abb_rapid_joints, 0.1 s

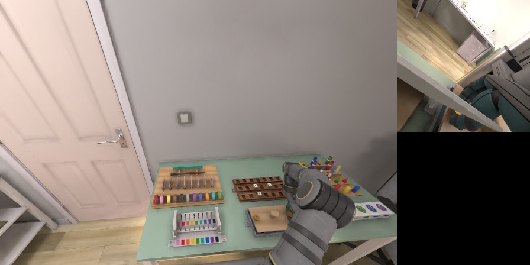R joints 57 49 22 80 150 -91 -13, 314 -309 61, 0 0 -100, -97 23 0, 25, tips 11 18 105, 18 57 106, 3 55 106. Torso joints 510. Base. Camera 29 150 724, 84 -8 -53, -9 -100 0
MoveAbsJ [56.9,48.6,22.3,80.2,149.8,-90.9,-13.5], vmax, fine, tool0;
g_MoveTo 25.3;
Set_thumb [11.3,18.3,104.6];
Set_index [17.8,56.8,106.1];
Set_middle [3.0,55.5,105.9];
Set_torso [509.7];
Set_base [0.0,0.0,0.0];

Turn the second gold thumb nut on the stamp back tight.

MoveAbsJ [56.4,42.3,24.4,91.9,137.8,-82.1,-27.2], vmax, fine, tool0;
g_MoveTo 36.6;
Set_thumb [11.8,14.8,104.5];
Set_index [17.8,64.1,105.1];
Set_middle [3.0,63.6,104.9];
Set_base [0.0,0.1,0.0];
